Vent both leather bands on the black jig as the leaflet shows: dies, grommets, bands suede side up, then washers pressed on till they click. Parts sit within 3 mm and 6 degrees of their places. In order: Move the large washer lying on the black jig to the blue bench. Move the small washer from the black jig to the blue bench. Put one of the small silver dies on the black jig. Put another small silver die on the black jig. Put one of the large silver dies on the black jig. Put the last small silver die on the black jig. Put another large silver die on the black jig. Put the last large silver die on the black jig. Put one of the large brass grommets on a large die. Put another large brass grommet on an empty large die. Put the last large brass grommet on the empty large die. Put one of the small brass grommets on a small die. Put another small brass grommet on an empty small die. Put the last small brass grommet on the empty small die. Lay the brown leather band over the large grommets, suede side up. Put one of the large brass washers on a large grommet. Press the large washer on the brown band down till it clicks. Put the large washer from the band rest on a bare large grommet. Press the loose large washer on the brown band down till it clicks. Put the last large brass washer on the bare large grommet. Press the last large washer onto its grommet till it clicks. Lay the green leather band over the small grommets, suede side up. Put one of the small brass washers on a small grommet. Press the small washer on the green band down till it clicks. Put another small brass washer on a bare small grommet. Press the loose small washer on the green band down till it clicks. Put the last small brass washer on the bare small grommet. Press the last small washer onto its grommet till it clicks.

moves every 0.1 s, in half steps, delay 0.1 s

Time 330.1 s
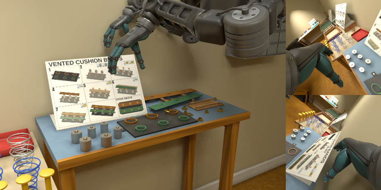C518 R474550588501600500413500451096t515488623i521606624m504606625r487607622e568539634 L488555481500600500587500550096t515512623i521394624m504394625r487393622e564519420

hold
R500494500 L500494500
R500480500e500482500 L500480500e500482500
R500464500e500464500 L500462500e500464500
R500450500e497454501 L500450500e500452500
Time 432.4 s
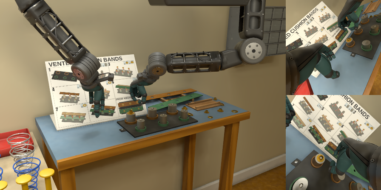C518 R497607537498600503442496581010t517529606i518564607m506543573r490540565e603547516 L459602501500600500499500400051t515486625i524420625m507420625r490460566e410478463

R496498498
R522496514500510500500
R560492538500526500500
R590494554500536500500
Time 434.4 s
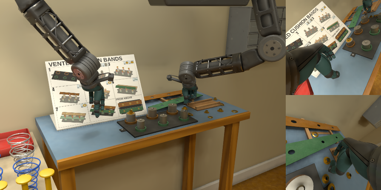C518 R558623577501600503539497592010t517529606i518565607m506543574r490540566e624543512 L459602501500600500499500400051t515486625i524420625m507420625r490460566e410478463

hold
hold
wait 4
R495512502
R492526503e490508522
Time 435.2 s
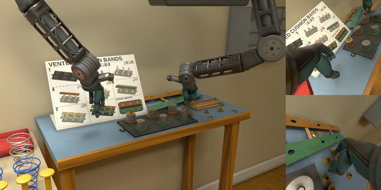C518 R558623577501600503539497592010t517529606i518565607m506543574r490540566e624543512 L459602501500600500499500400051t515486625i524420625m507420625r490460566e410478463

R489530504e492510532
R496526505e496508529
R497522501e494506517
R498518499e493504510
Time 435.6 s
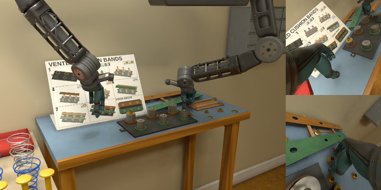C518 R557629578501600503539496592010t517529606i518565607m506543574r490540566e622545518 L459602502500600500499500400051t515486625i524420625m507420625r490460566e410479463

R500510500
hold
Rt501500501
Rt501504501i500496501
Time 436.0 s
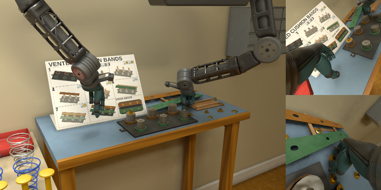C518 R556631578501600503539497592010t517529606i518565607m506543574r490540566e622545518 L459602501500600500499500400051t515486625i524420625m507420625r490460566e410478463

hold
Ri500495501
Rt500500501i501495500
Rt500498500i500499500
Rt500499499i500499499m500500499r500500498
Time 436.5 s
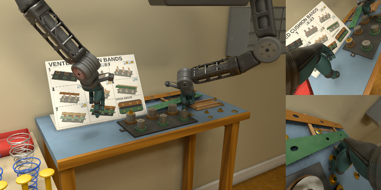C518 R556630578501600503539497592005t517532606i518560608m507543574r490540566e622545518 L459602502500600500499500400051t515486625i524420625m507420625r490460566e410479463

Ri500500499m500500498
Rm500500497r500500497
Rt500501501
hold
R501500498
R500486500
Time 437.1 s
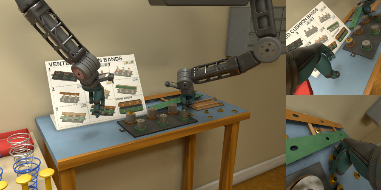C518 R556631578501600503539497592005t517532605i518560607m507543571r490540563e622545518 L459602501500600500499500400051t515486625i524420625m507420625r490460566e410478463

R499464497501498498500
R494438493501490498500i500498500m500500499
R485422484500482500500
R465420471500476500500
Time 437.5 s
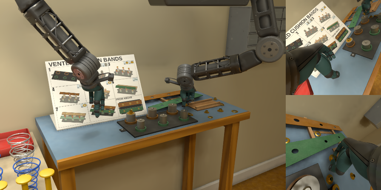C518 R556624577502600503536496593005t517532606i518560608m507543571r490540563e624544517 L459602501500600500499500400051t515486625i524420625m507420625r490460566e410478463

R443434452500474500500t500501499e504496491
R425458438500474500500e484502493
R417482432500472500500e468506492
R413496430500472500500e460508491
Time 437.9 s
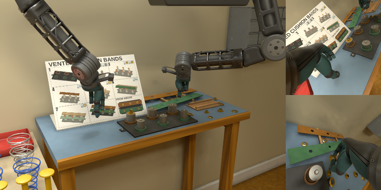C518 R545610568501600504519496598004t517532606i518560608m507543570r490540563e626543515 L459602501500600500499500400051t515486625i524420625m507420625r490460566e410478463

R413500430500472500500e456510491
R414504428500474500500e453508492
R420508433500474500500
R439514451499480502500
